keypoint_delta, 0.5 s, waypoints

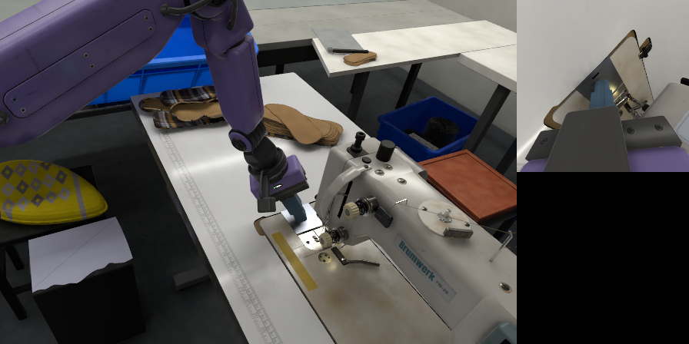R 133 531 507, 54 84 0, 84 -54 7, 0. Camera 644, 6 65 76, 100 -10 0

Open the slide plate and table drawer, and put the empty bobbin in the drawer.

R481502538496503500504498501
